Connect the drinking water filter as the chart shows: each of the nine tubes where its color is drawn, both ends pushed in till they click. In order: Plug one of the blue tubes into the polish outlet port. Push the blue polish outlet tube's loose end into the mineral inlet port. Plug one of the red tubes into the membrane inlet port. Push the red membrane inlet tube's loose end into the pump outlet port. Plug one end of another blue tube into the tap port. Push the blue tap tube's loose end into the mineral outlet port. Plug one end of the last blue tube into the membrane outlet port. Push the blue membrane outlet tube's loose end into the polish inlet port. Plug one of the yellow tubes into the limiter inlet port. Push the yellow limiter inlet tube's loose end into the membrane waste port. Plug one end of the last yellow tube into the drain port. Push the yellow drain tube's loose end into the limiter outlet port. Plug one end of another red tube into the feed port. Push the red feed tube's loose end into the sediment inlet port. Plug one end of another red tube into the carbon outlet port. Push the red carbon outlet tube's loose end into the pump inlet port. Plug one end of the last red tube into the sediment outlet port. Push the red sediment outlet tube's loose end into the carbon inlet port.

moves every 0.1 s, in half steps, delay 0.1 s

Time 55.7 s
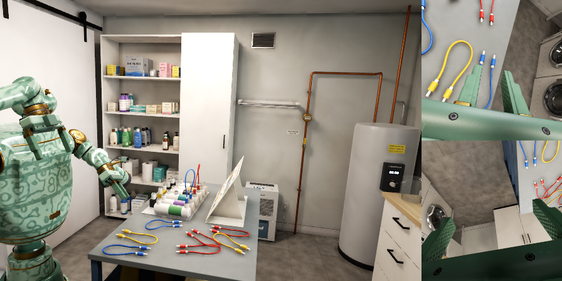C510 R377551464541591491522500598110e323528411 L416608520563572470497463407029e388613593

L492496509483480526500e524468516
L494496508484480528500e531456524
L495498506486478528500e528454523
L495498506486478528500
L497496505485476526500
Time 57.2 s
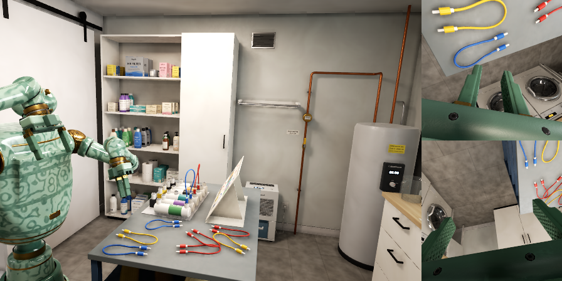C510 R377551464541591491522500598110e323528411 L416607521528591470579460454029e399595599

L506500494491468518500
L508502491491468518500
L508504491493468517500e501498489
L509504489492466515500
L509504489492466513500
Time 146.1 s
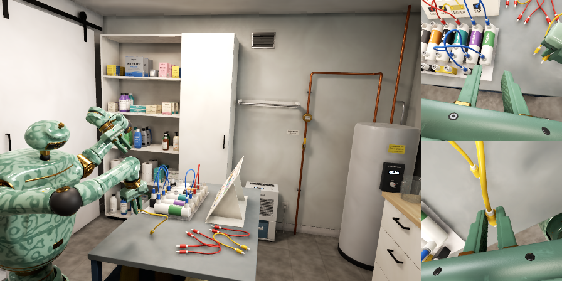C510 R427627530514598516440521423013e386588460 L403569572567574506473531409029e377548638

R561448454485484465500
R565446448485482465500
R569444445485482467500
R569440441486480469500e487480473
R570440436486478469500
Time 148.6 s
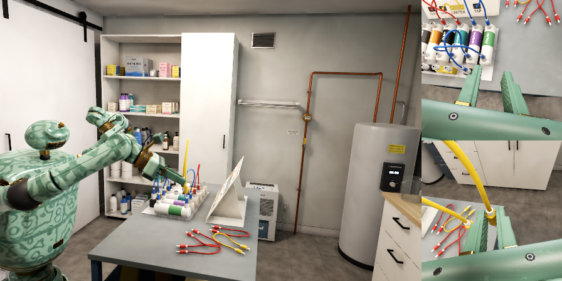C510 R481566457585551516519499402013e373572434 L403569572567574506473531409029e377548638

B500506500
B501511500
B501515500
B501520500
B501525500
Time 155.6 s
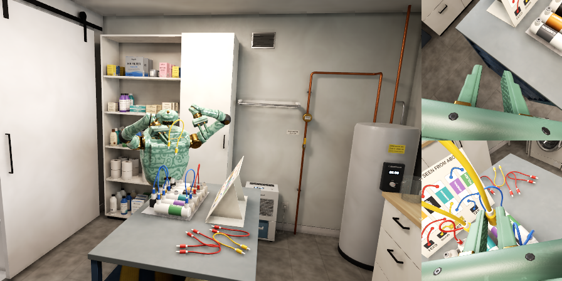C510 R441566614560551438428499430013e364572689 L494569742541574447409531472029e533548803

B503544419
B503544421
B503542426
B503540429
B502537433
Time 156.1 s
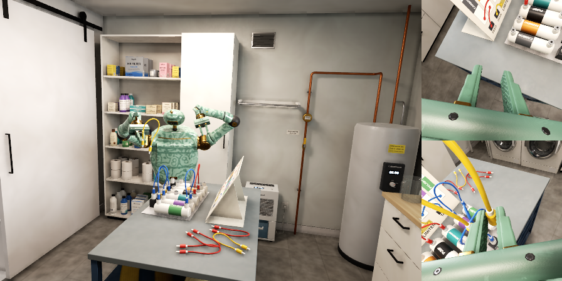C510 R406566618539551423411499454013e353572713 L494569725525574438405531500029e548548772

B502534438
B502532442
B502528448
B501525455
B501522460
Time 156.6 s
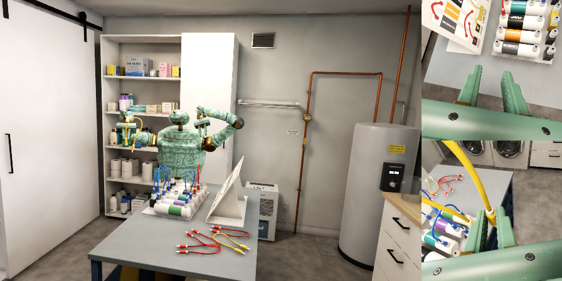C510 R379566628521551416403499475013e350572735 L489569712510574434407531521029e553548742

B500518467
B500515473
B500512480
B500508486
B500503493
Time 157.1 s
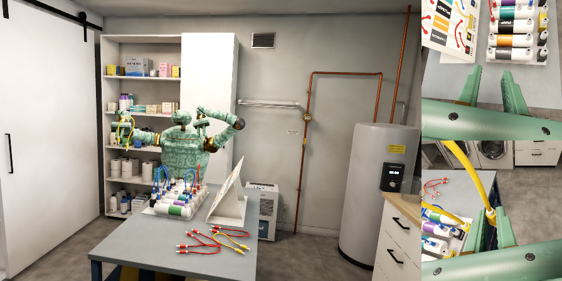C510 R370566633513551415401499484013e350572742 L487569708504574433410531529029e553548732

hold
hold
hold
hold
B500502500
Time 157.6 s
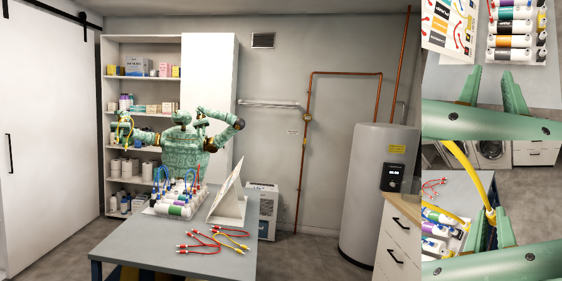C510 R369566634512551415401499485013e350572743 L487569707503574433410531530029e553548731

B499507500
B497515501
B496523503
B495531503
B494538504
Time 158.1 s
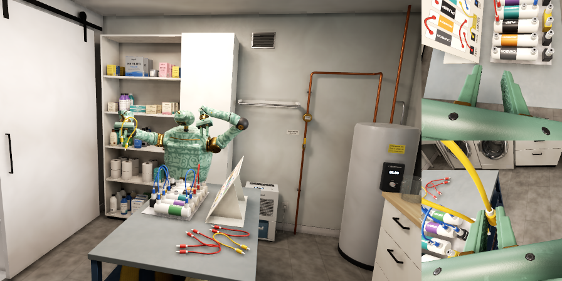C510 R379566632513551415401499484013e360572741 L497569707504574433410531530029e563548731

B493544504
B492548505
B491553505
B491556505
B491556506
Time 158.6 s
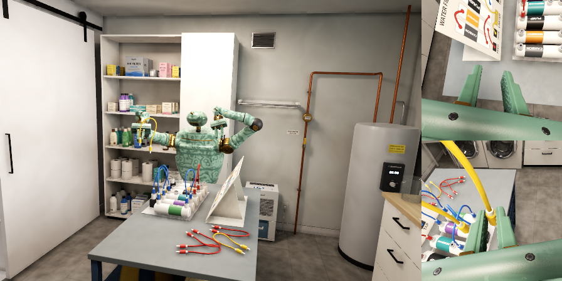C510 R409566629515551415402499483013e388572737 L525569705505574433409531528029e591548730

B491557506
B491556505
B491553505
B491550505
B492545504
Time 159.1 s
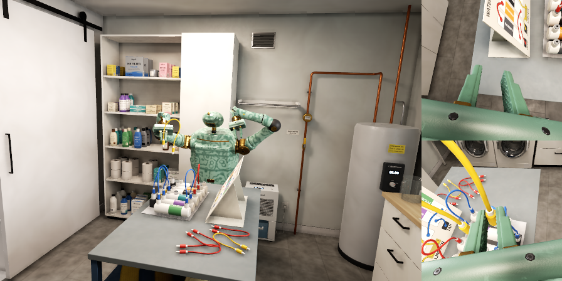C510 R442566625516551415402499481013e418572733 L556569703506574433409531526029e621548730

B494539504
B495533504
B496526503
B497517501
B498509501
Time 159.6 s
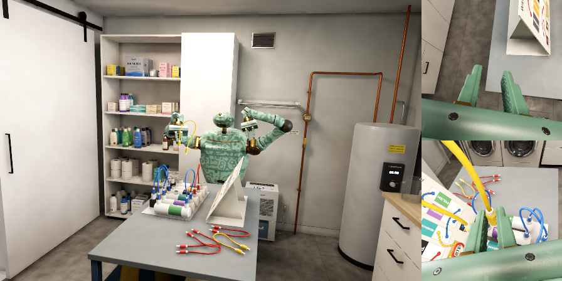C510 R460566623517551415402499480013e433572731 L573569703507574433408531525029e637548730

hold
hold
hold
hold
hold
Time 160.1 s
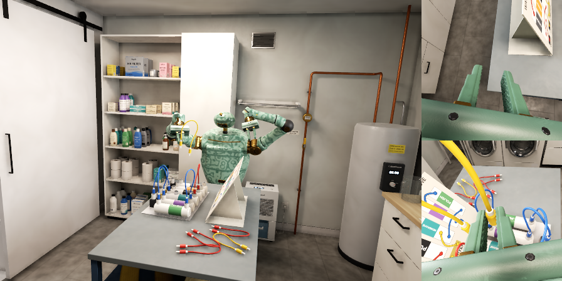C510 R461566623517551416402499479013e436572731 L574569703507574433408531525029e639548730

hold
hold
hold
hold
hold
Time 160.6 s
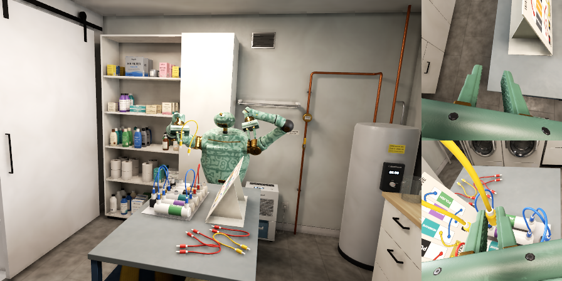C510 R461566623517551416402499479013e436572731 L574569703507574433408531525029e639548730

hold
hold
R490514501499498503500
R480534502499496504500
R469560510500492506500
R466578519502488508500
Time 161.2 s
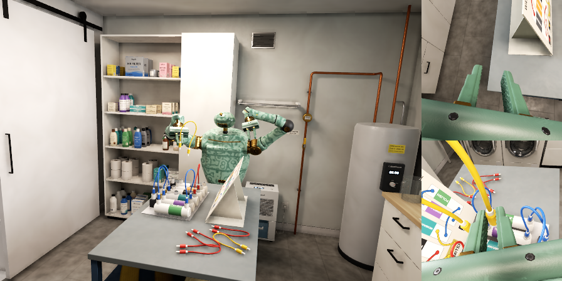C510 R459570623517551416402497478013e433574732 L574569703507574433408531525029e639548730

R467588529502486508500
R470590537502486506500
R468590539501490502500
R463590537501494496500
R457588524500502492500
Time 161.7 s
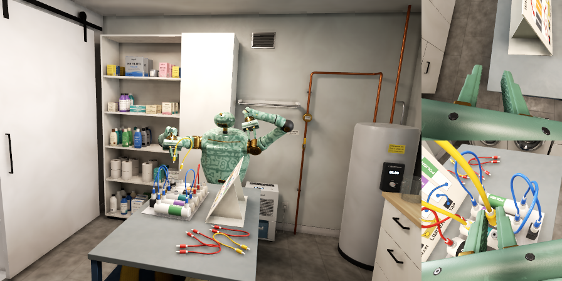C510 R449595632523552418406492468013e416592742 L574569703507574434408531525029e639548730

R449586510500508492500
R441580493500512492500
R440572481500516494500
R449562478501512496500
R465550482
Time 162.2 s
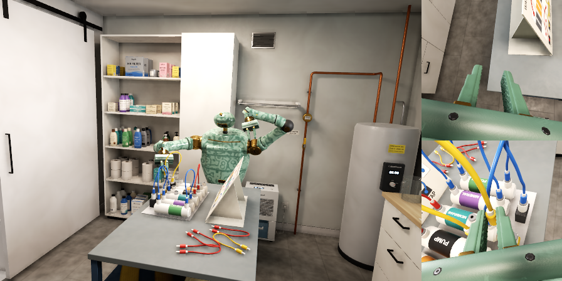C510 R435616631519551416403499477013e413603746 L574569703507574433408531525029e639548730

R477536488500504500500
R490524495
R496512499
hold
hold
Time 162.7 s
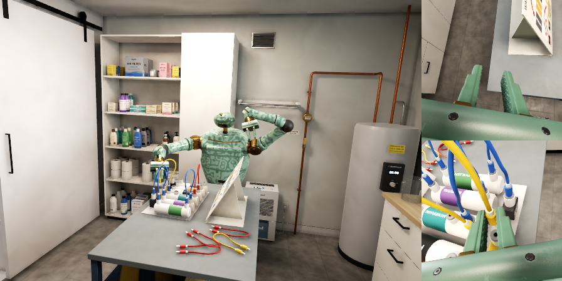C510 R431624629518551416402499479013e413606746 L574569703507574433408531525029e639548730

hold
hold
hold
R503498501
hold
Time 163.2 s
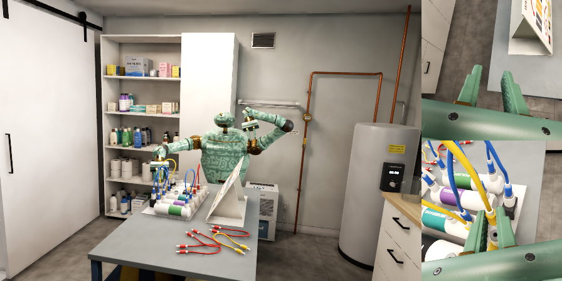C510 R431623629518551416402499479013e413606746 L574569703507574433408531525029e639548730

hold
hold
R502506508
R502514514
R500518515
R501518510500498500500
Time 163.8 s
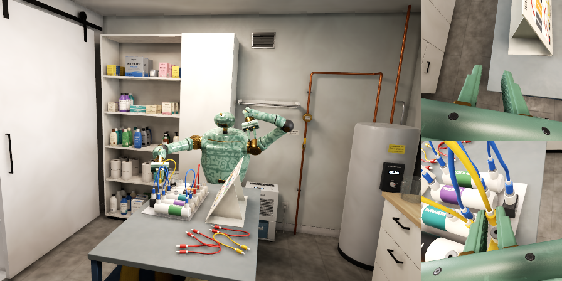C510 R431625630517551416402499479013e413606747 L574569703507574433408531525029e639548730

R501516504
R502514499
R502512499
R502510499
R502508499
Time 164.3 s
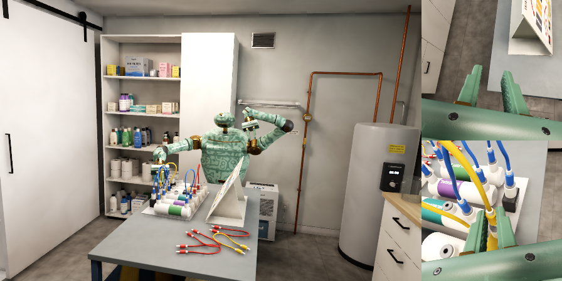C510 R432629631518551416402499478013e412608748 L574569703507574433408531525029e639548730

hold
hold
R500514500
R500522500
R500526500
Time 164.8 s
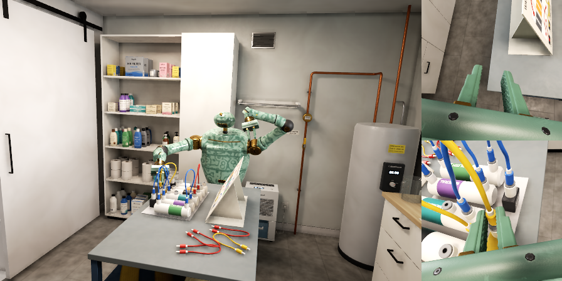C510 R432630631518550416402499478013e412609748 L574569703507574433408531525029e639548730

R500528500
R502528499
hold
R502510499
R502504499
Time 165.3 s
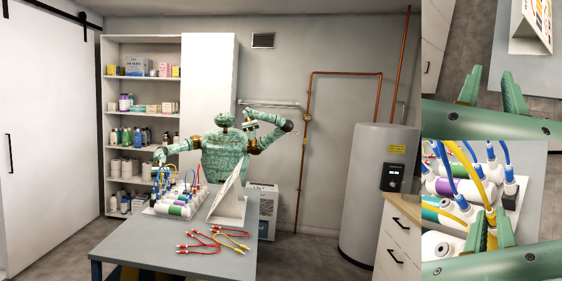C510 R431632631518549415402499478013e412611749 L574569703507574433408531525029e639548730

R502502499
hold
hold
hold
hold
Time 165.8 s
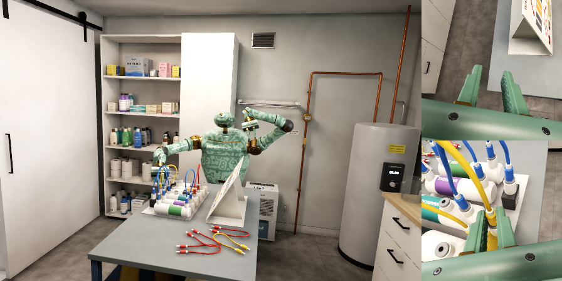C510 R431632631518550416402499478013e412610748 L574569703507574433408531525029e639548730

hold
hold
hold
hold
hold
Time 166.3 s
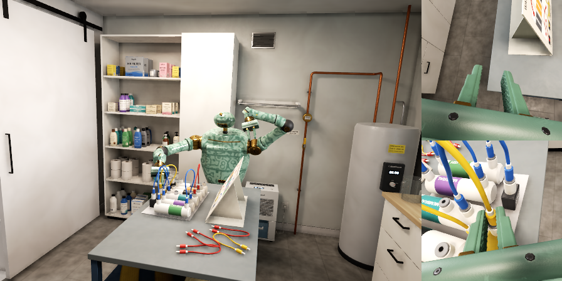C510 R431632631518550416402499478013e412610748 L574569703507574433408531525029e639548730

hold
hold
hold
hold
hold
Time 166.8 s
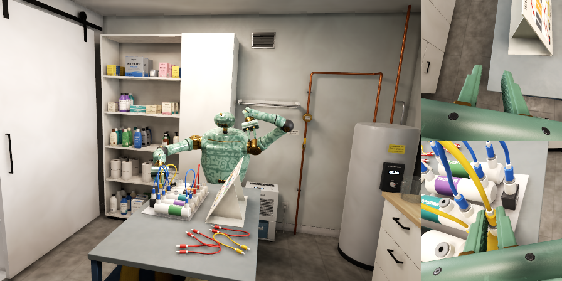C510 R431632631518550416402499478013e412610748 L574569703507574433408531525029e639548730

hold
hold
hold
hold
hold
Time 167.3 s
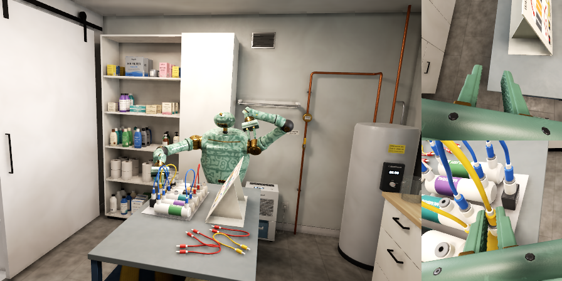C510 R431632631518550416402499478013e412610748 L574569703507574433408531525029e639548730

R501502502500500500512
hold
hold
hold
hold
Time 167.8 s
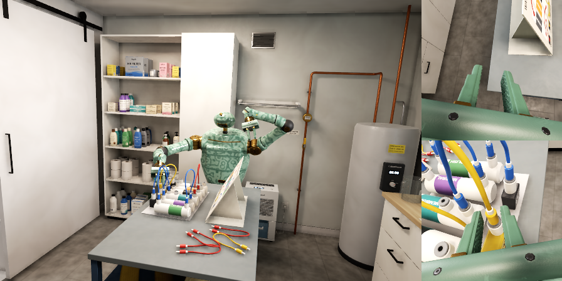C510 R432633631518550416402499478025e412610748 L574569703507574433408531525029e639548730

R501494510502498499500
R503488524502494499500
R513496534503484501500
R528516535505474503500
R533526525506470506500
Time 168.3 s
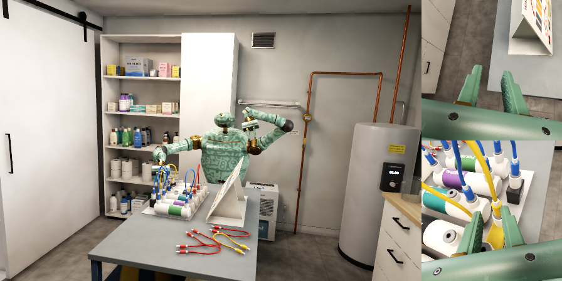C510 R434633637526553419405498468025e410610752 L574569703507574433408531525029e639548730

R530528509505468509500
R523520499505472511500
R515510493504478511500
R508502493502486508500
hold
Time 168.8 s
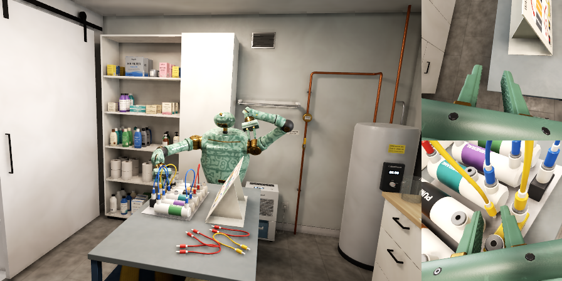C510 R440637637538558428415492448025e413610748 L574569703507574433408531525029e639548730

hold
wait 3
R499500503
hold
R500500500
R500500500
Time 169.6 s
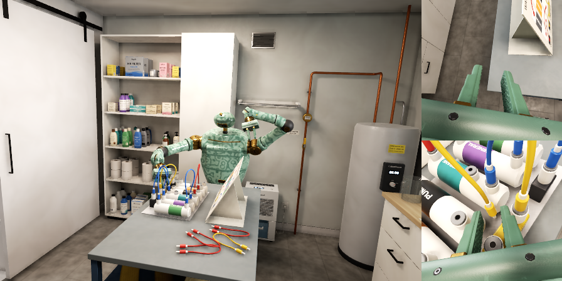C510 R439637637539559429415492448025e413610747 L574569703507574433408531525029e639548730

hold
hold
R505502496497498503500
R512506490494494508500
R511506488496494508500
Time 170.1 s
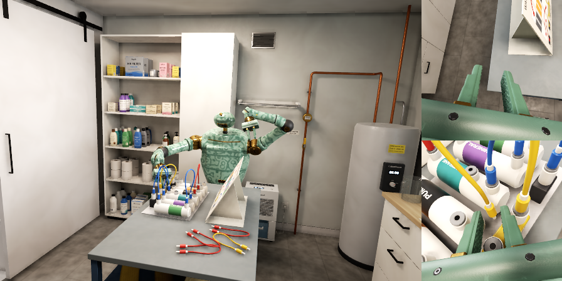C510 R440638636539558428416490447025e413611747 L574569703507574433408531525029e639548730

R507506489
R508506491498500501500
R506508492
R506506492
R504506492
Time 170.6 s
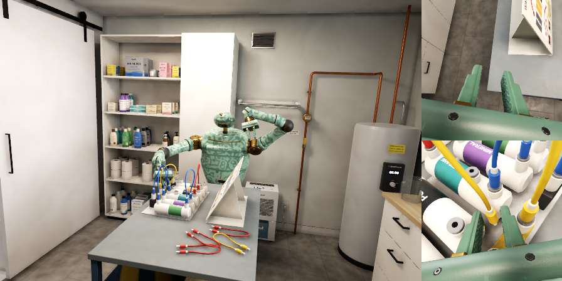C510 R442640633538558428417487445025e416612744 L574569703507574433408531525029e639548730

R503504497
R502500499
hold
hold
R500498500500500500474
hold
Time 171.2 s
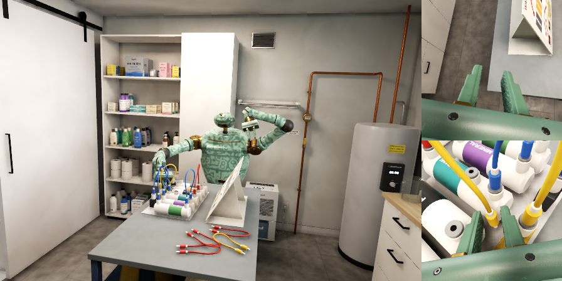C510 R443641632538558428417487446025e417612743 L574569703507574433408531525029e639548730

hold
hold
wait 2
R505480503
R513462502499504498500
R529446499496512495500
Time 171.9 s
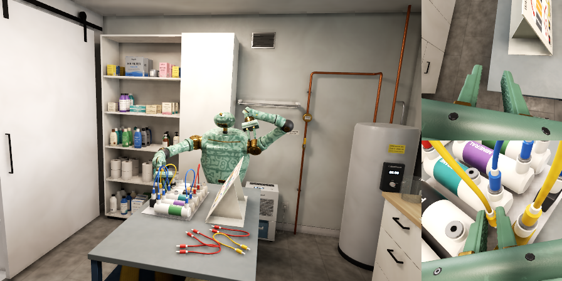C510 R443640632538558428417487446013e417611743 L574569703507574433408531525029e639548730

R542442493496522493500
R544442480495528489500
R539446469494532487500
R527458460496534487500
R516468457496534489500
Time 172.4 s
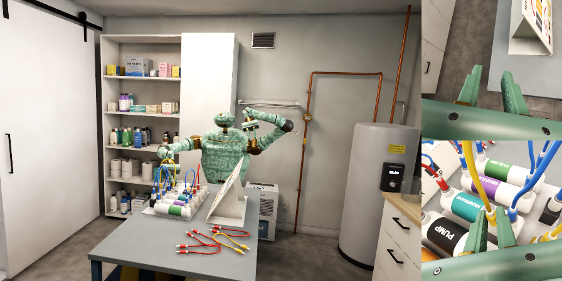C510 R452626628527553420407492463013e418606741 L574569703507574433408531525029e639548730

R508486464497530490500
R503498476498522492500
R500504487499514496500
hold
hold
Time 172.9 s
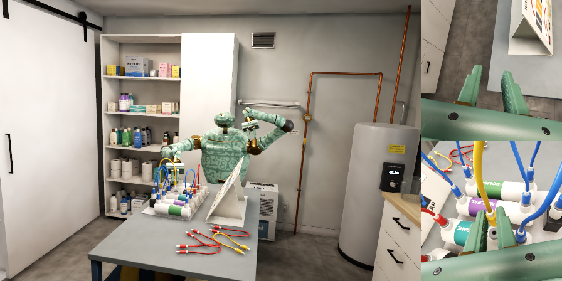C510 R454623620512550414401500485013e424605735 L574569703507574433408531525029e639548730

hold
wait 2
R504506505
R505516509
R507520508
R506518505
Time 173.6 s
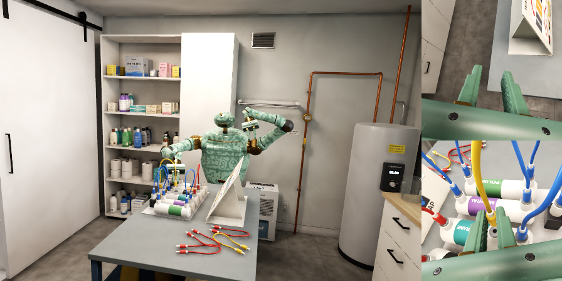C510 R455624621512550414401499486013e424606735 L574569703507574433408531525029e639548730

R504516501
R504512499
R502512499
R500510500
R500508500
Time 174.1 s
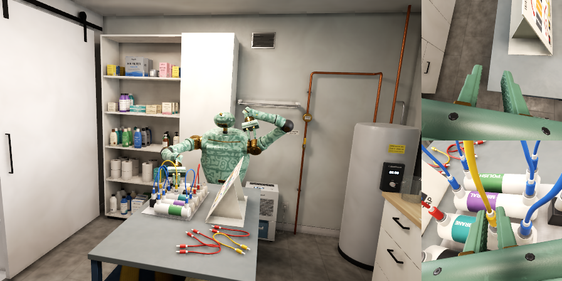C510 R456629621512549414401499486013e424609735 L574569703507574433408531525029e639548730

hold
hold
R500514500e498498501
R501522502
R501526502
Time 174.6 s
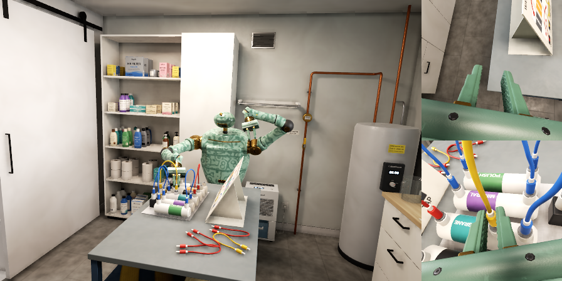C510 R456630621512549414401499486013e424609735 L574569703507574433408531525029e639548730

R501528502
R501528502
hold
R501510502
R500504500
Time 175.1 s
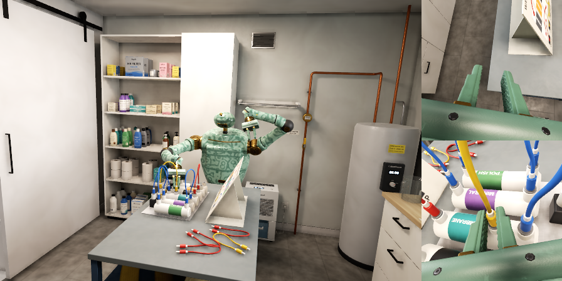C510 R456632621512547413401499486013e424610736 L574569703507574433408531525029e639548730

R501502502
hold
hold
R501500502502500499515
hold
